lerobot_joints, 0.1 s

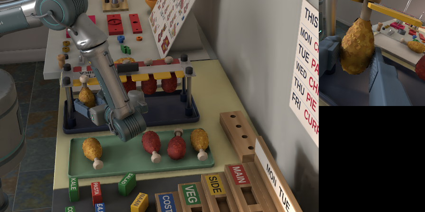R joints 44 64 94 38 98 12, 400 -142 89, -14 98 -15, 99 14 1, 50. Torso joints 266. Camera 77 -1534 912, 31 80 -52, 93 -38 -2
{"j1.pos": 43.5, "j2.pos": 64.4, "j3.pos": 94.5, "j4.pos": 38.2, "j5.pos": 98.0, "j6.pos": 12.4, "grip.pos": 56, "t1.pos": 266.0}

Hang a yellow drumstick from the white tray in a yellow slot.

{"j1.pos": 43.6, "j2.pos": 64.3, "j3.pos": 94.5, "j4.pos": 38.2, "j5.pos": 98.1, "j6.pos": 12.5, "grip.pos": 72, "t1.pos": 266.0}
